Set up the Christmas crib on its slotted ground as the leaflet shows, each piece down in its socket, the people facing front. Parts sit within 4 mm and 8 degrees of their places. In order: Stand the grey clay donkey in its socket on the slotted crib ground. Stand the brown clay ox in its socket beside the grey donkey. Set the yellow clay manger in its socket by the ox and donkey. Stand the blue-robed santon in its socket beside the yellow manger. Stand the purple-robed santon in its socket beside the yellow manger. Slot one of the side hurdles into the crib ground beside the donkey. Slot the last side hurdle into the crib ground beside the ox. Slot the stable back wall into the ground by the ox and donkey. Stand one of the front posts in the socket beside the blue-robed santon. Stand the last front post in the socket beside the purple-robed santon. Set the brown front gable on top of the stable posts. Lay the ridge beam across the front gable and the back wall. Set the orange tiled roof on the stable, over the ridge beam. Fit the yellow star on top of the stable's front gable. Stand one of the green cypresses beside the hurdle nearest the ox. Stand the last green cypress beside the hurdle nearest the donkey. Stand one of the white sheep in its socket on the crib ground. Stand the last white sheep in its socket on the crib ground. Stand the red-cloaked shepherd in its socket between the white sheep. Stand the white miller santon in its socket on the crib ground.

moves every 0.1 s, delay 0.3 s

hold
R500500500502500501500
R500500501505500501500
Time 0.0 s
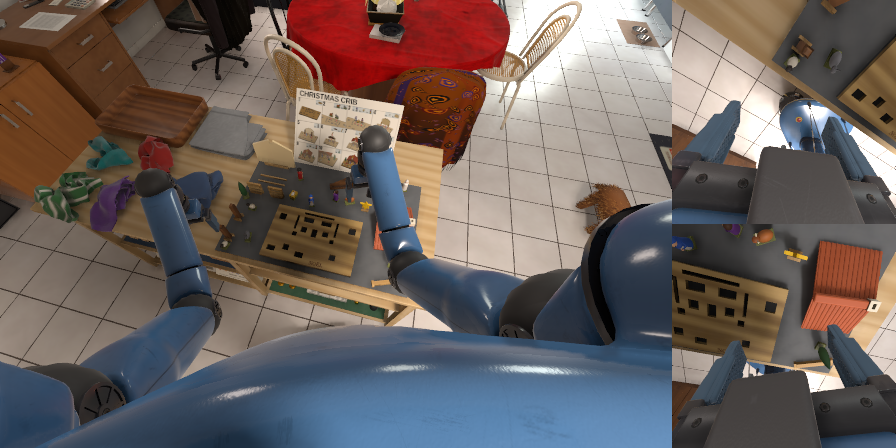C562 R524677370500600500599500517094e541641295 L397684344500600500599500517094e429643273 E490562

R500499501506500501500
R499499501506500502500
R499500501505500501500
R500499501
hold
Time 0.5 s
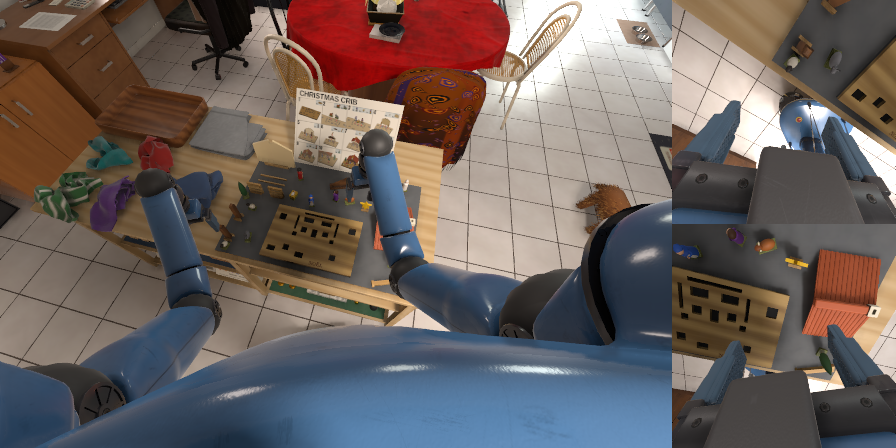C562 R524677370499600506599500517094e542643293 L397684344500600500599500517094e428642273 E490562

hold
hold
B502501498
B506503491
B511507483
B517510475
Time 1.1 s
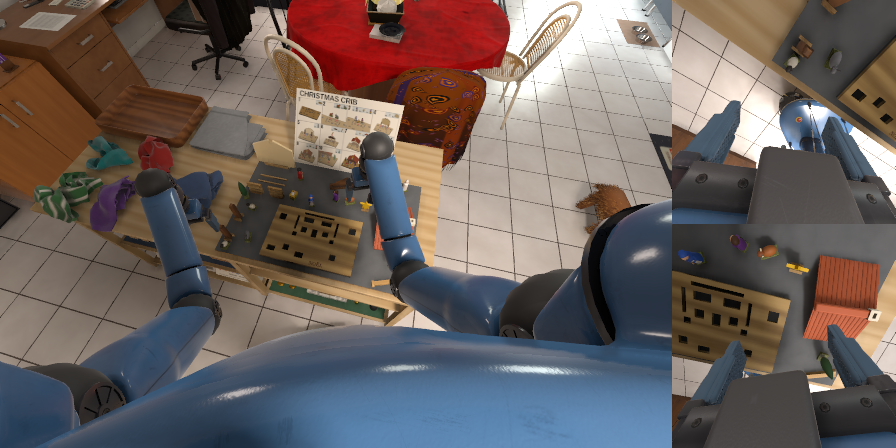C562 R524677371498599510599500517094e542644291 L397684344500600500599500517094e429642273 E490562

B522512467
B526514461
B529516456
B532517453
B533518451
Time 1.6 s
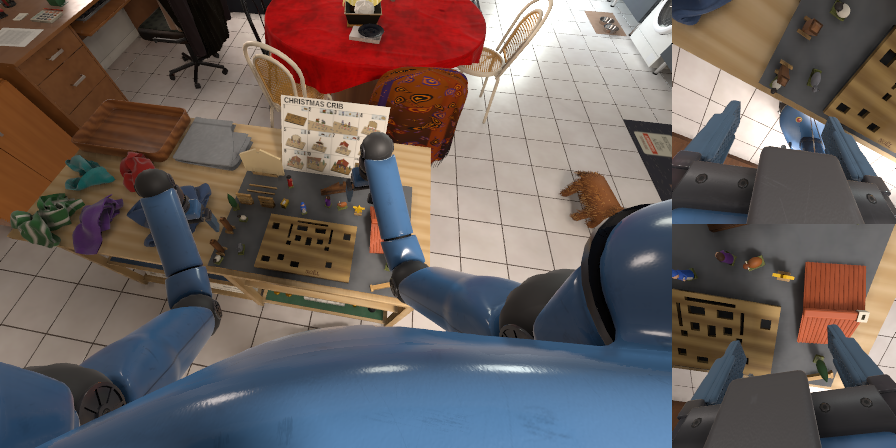C562 R524677371498599510599500517094e543644291 L397684344500600500599500517094e429643271 E490562

B533518451
B531517453
B529515456
B527514460
B523513466
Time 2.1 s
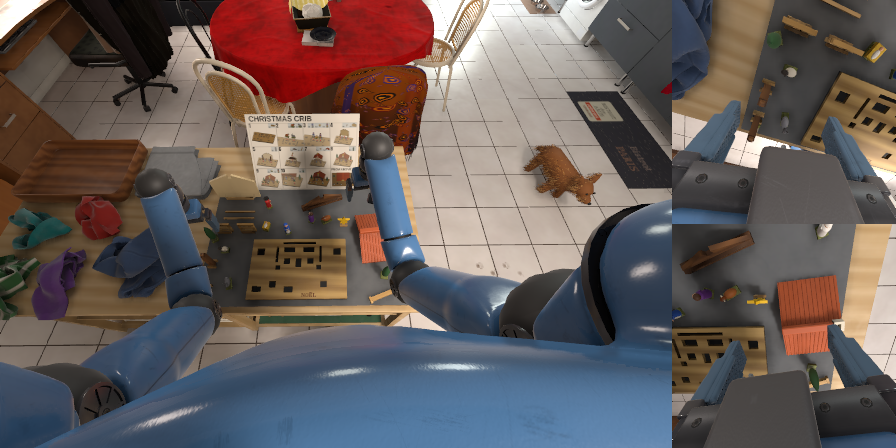C562 R524677371498599510599500517094e543644290 L397684344500600500599500517094e429642270 E490562

B518510473
B512507481
B507504489
hold
hold
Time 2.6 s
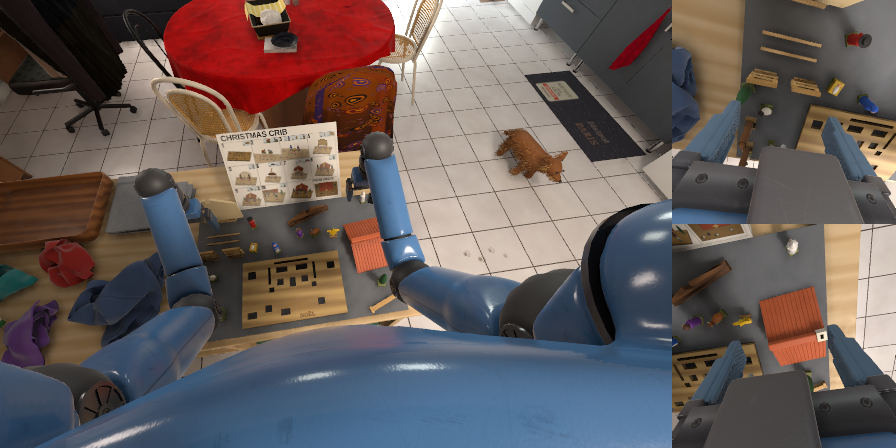C562 R524677370498599510599500517094e543644290 L397684344500600500599500517094e429642271 E490562

hold
hold
hold
hold
R500502500 L500502500
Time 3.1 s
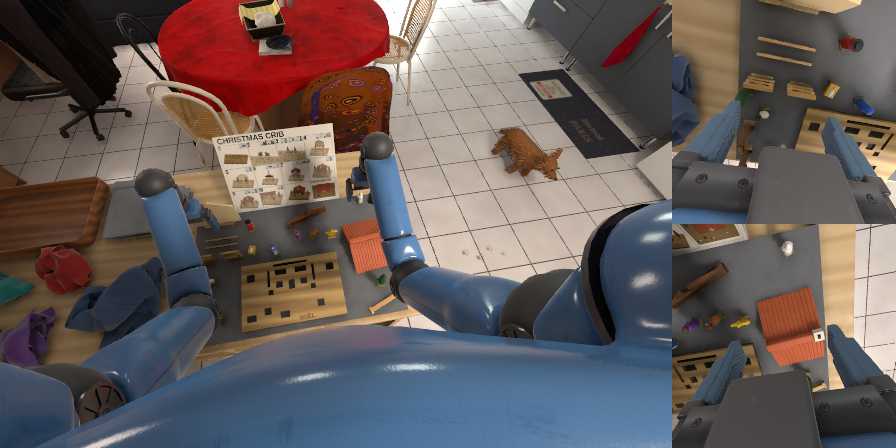C562 R524677371498599510599500517094e542644291 L397684344500600500599500517094e428643273 E490562

R500507499e500508500 L500507499e500508500
R500514499e500516500 L500514499e500516500
R500517500e500519501 L500517500e500519501
R500514501e500515501 L500514501e500515501
Re500508500 Le500508500
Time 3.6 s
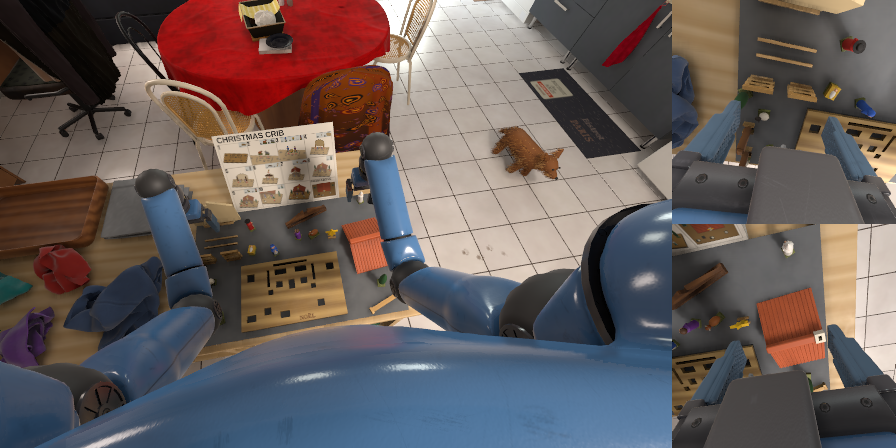C562 R524677371498599510599500517094e543643291 L397685344500600500599500517094e429641273 E490562

R500501500 L500501500
hold
hold
hold
E501500
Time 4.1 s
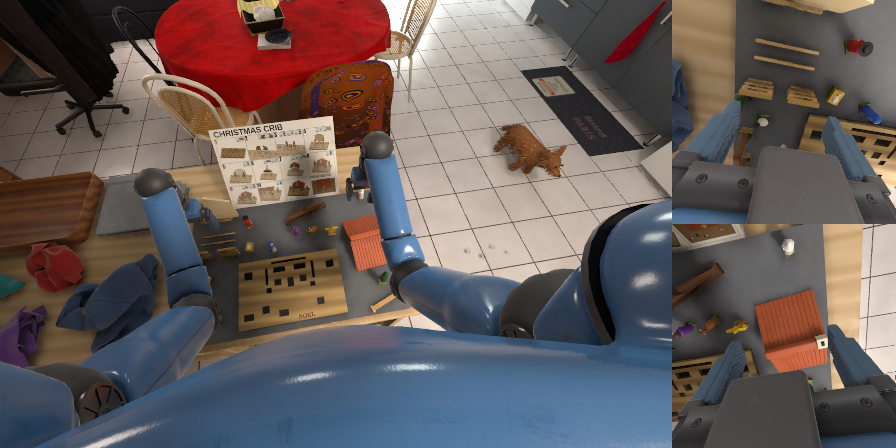C562 R524677371498599510599500517094e543644291 L397684344500600500599500517094e429642273 E490562

E513498
E531495
E542492
E536493
hold
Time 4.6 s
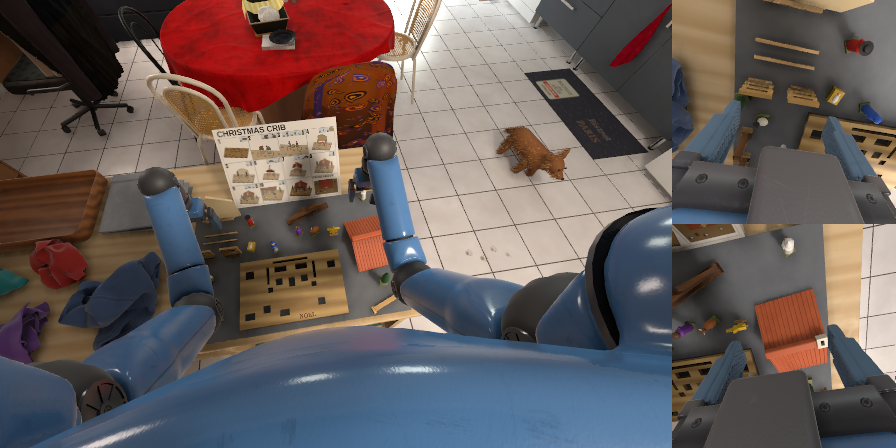C562 R528677370498599510599500514094e544644289 L400684347500600500599500514094e430643275 E491562

hold
hold
hold
hold
hold
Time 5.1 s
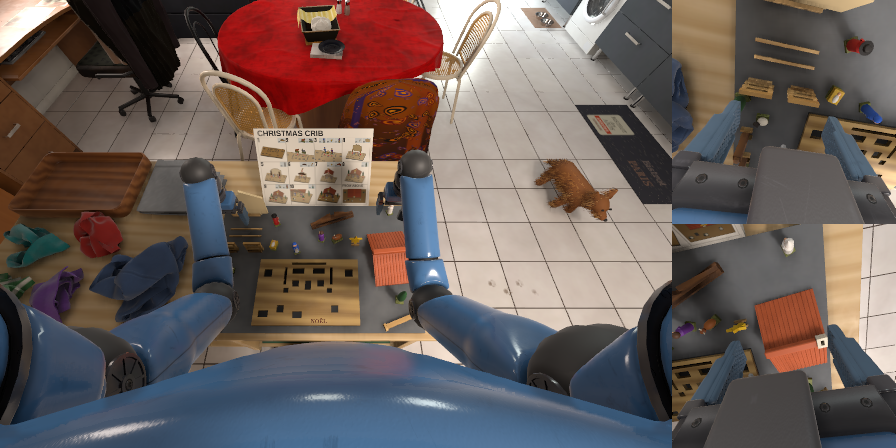C560 R547677364500599510600500499094e552644282 L417685360500600500600500499094e436643284 E500560

L500504489499499500460
L500508478498497500460
L499512468497496500460
L499515461497496500500
L499517457497495500460
L499518456496494500463
L500518456495495499500
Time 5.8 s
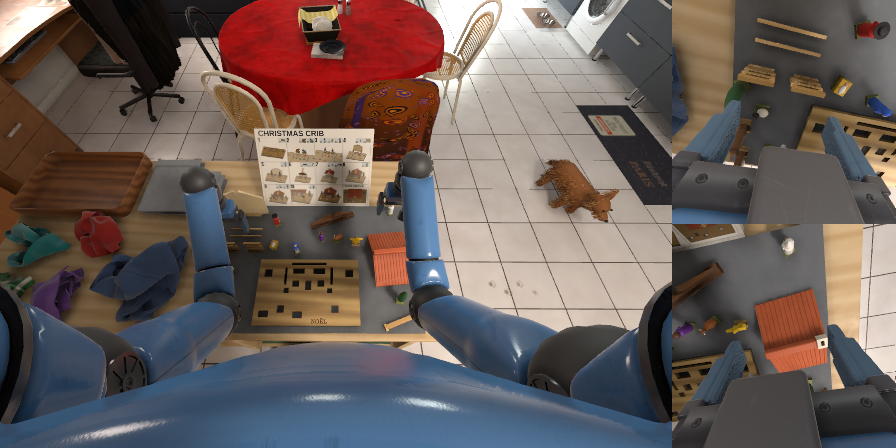C560 R547678364500599510600500499094e552644282 L417688351500600497600500503089e437646277 E500560

L499518456496495499500
L499518456496495500500
L500518456496495500500
L500516459496495499500
L500514464496495499500
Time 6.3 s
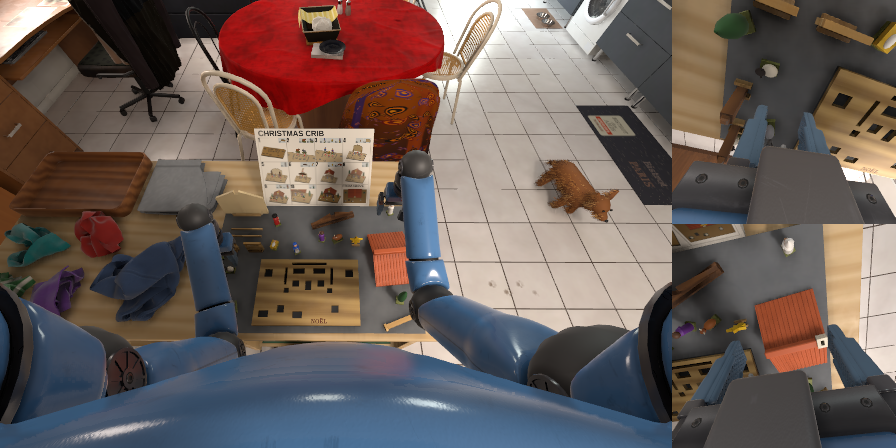C560 R547677364500599510600500499094e552644282 L417697330502600491599500512037e442651258 E500560

L500511472497496500500
L500508480498498500500
L499504490
L500501497
hold
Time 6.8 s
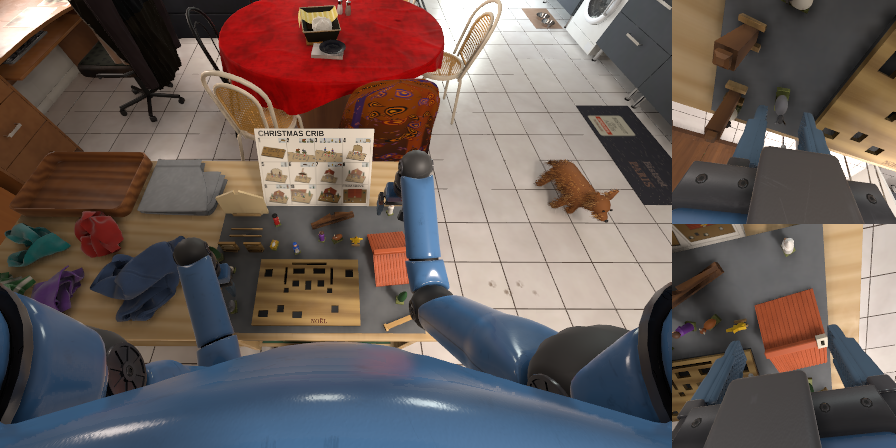C560 R547677364500599511600500499094e552644282 L416706306504599484598500522037e447652243 E500560

L500500500
L500501500
L501508499
L502517498
L502522496
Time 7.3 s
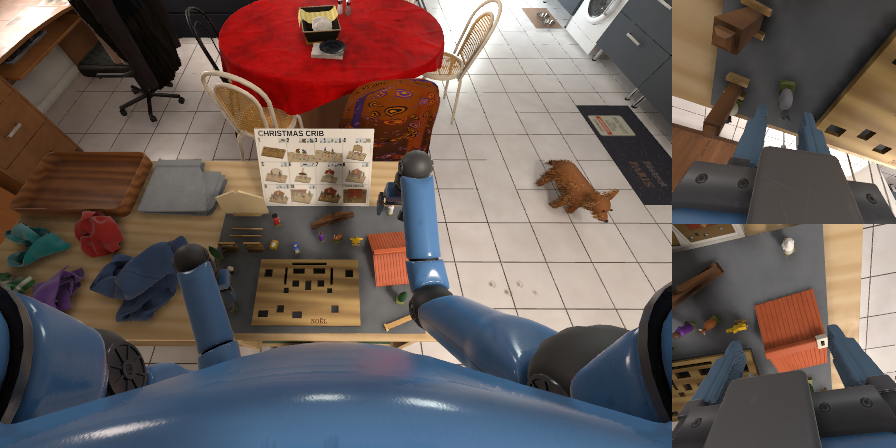C560 R547677364500599510600500499094e552644282 L416707303504598483597500522037e448652241 E500560

L502524496
L501521496
L501515497
L501508498
hold
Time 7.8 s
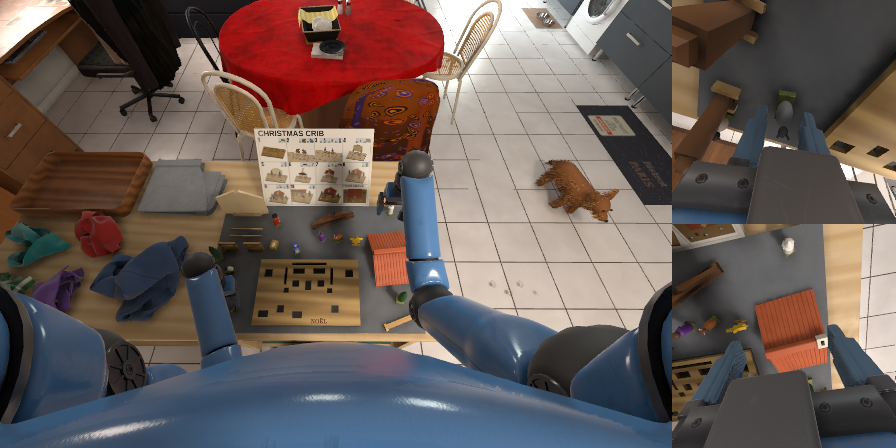C560 R547677364500599510600500499094e552644282 L417718302504598483597500522037e449652240 E500560

hold
L500499500500500500463
hold
hold
hold
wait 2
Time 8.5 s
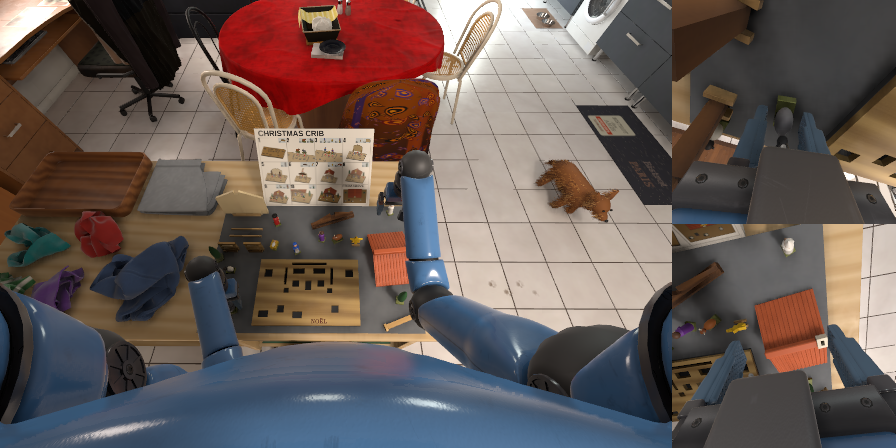C560 R547677364500599510600500499094e552644282 L417721301504598483597500522037e449652240 E500560

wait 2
L500499500
L500494500
L500488500
L500484500
L500482499
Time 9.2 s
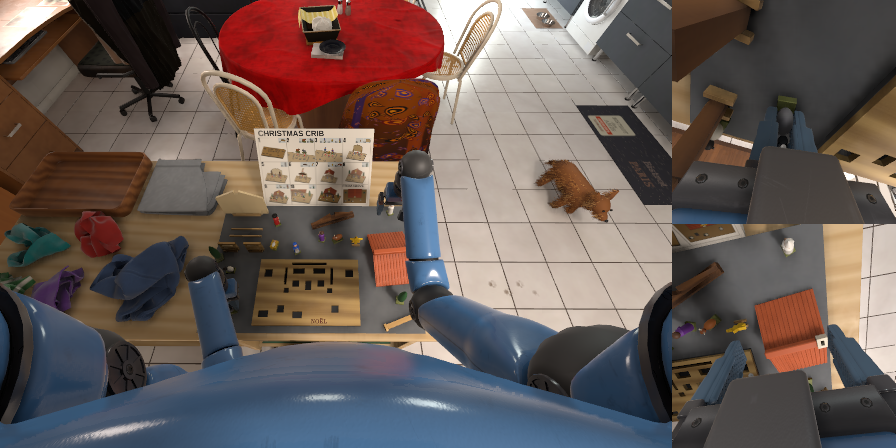C560 R547677364500599510600500499094e552644282 L417721301504598483597500522017e449652240 E500560

L500488500
hold
L500500500
hold
L502500500500501500500
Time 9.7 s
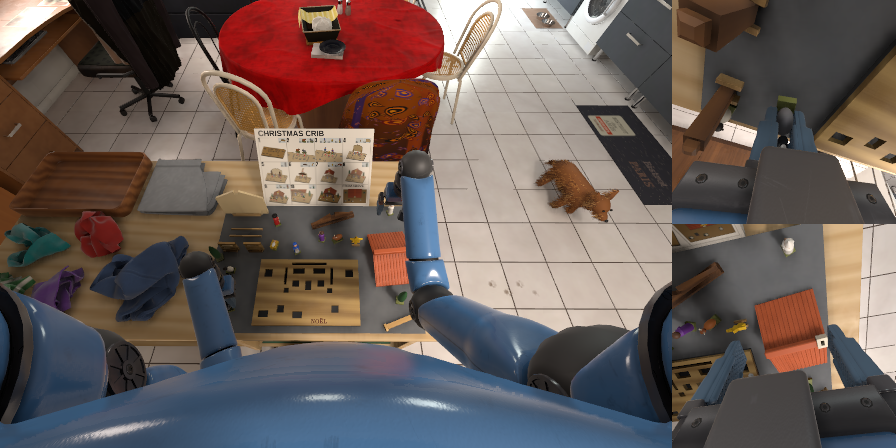C560 R547677364500599510600500499094e552644282 L417714301504599483597500522017e449652239 E500560

L513499505500509500500
L526498511500519500500
L538498516500528500500
L545498519500534500500
L548498521500537499500
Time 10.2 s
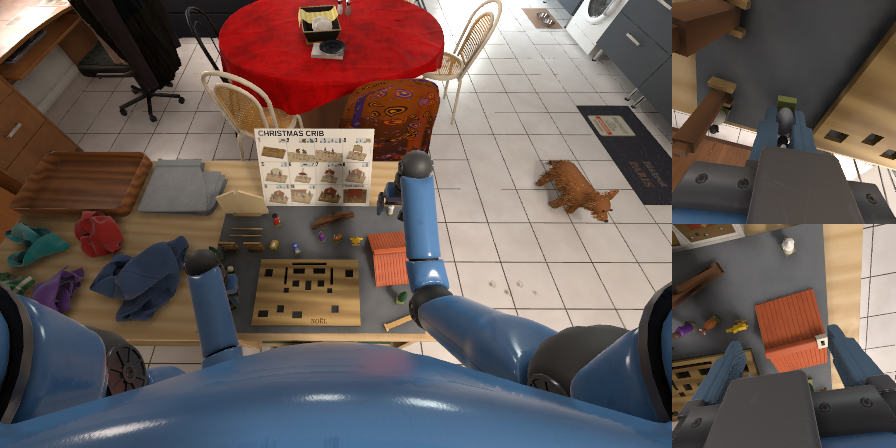C560 R547677364500599510600500499094e552644282 L421713303502598483599500513017e449652239 E500560

L549498522500537499500
L549498522500537499500
L549497522500537499500
L549497522500537499500
L549497522500536499500
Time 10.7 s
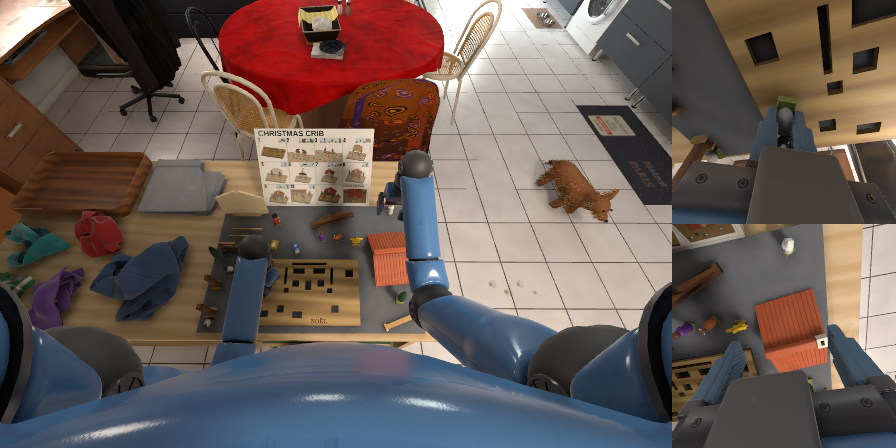C560 R547677364500599510600500499094e552644282 L446712314490598485586501449017e446652242 E500560

L550498523500536499500
L549499523500536499500
L542501519500532499500
L533504515500525499500
L519506509500516499500
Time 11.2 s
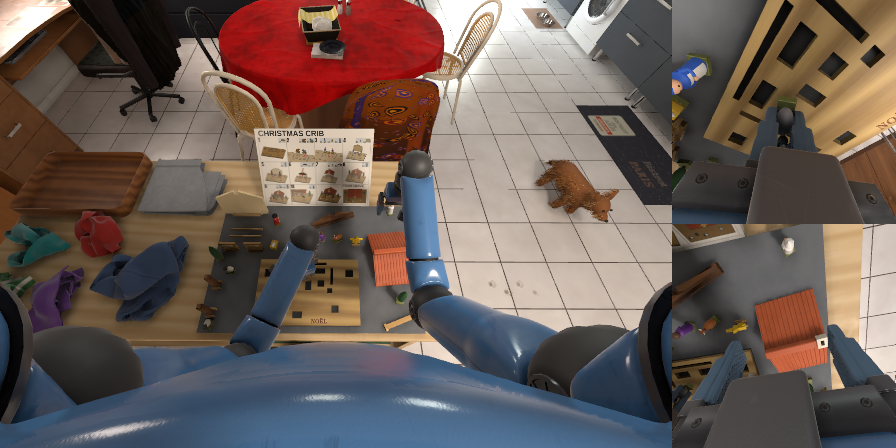C560 R547677364500599510600500499094e552644282 L474711325482598494533500405017e450651255 E500560

L508506504500509499500
hold
hold
L500500500
hold
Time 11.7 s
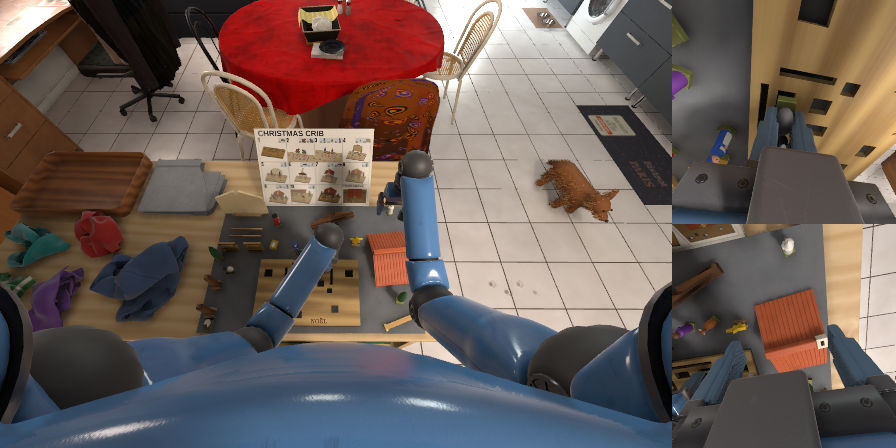C560 R547677364500599510600500499094e552644282 L486714331482598500498500400017e455650262 E500560

L500500500
L500502500
L500505500
L500505500
L500505500
L500505500
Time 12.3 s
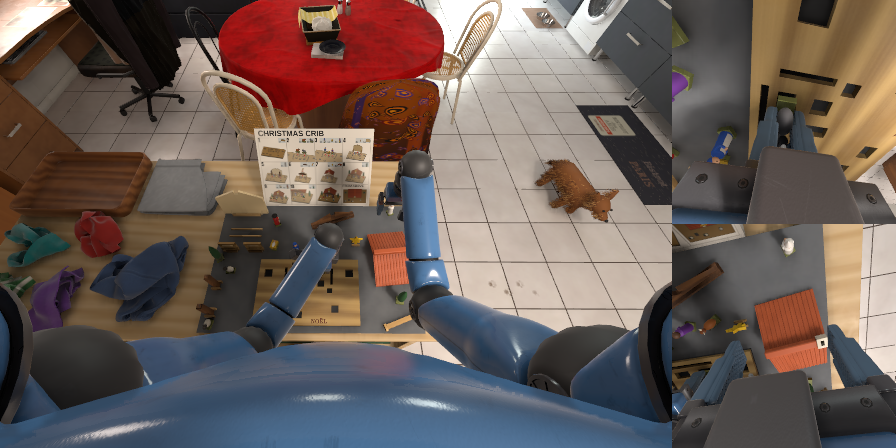C560 R547677364500599510600500499094e552644282 L486715331482598500498500400017e455650262 E500560

L500505500
L500505500
L500504500
L500502500
hold
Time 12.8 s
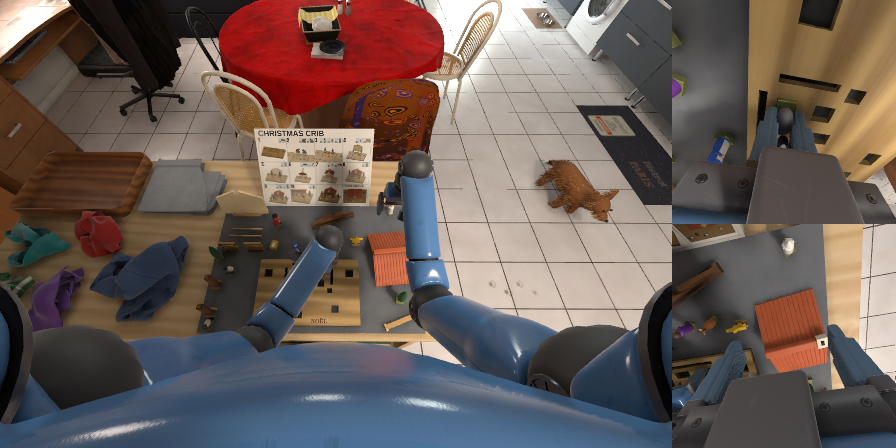C560 R547677364500599510600500499094e552644282 L486718331482598500498500400017e456650263 E500560

L500502500500501500500
hold
hold
L500503500500500500510
L500503500500500500507
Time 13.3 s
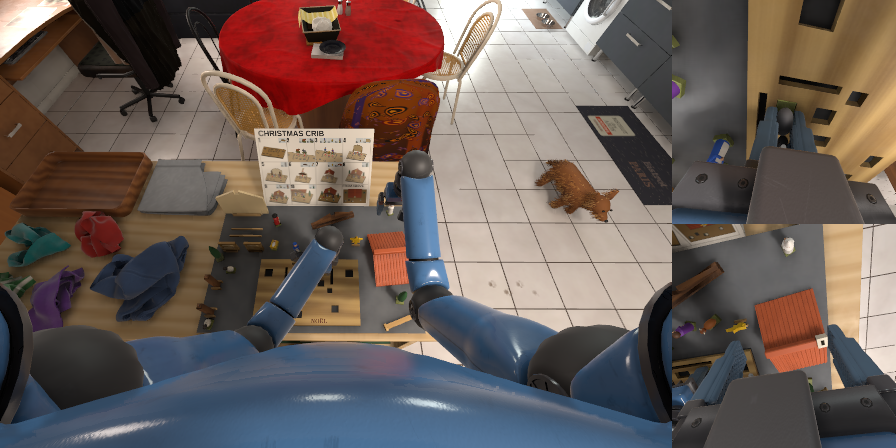C560 R547677364500599511600500499094e552644282 L486719331482598500498500400017e456650263 E500560

hold
hold
hold
L500500500
L500499500
L500491500
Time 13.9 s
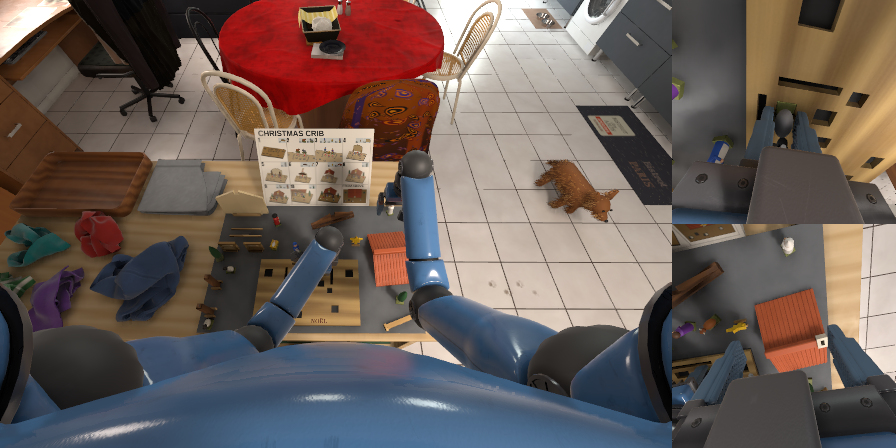C560 R547677364500599510600500499094e552644282 L486719331482598500498500400024e456650263 E500560

L500481500
L501477500500499500500
L501478501500498499513
L502485503500497499500
L503493505500497499500
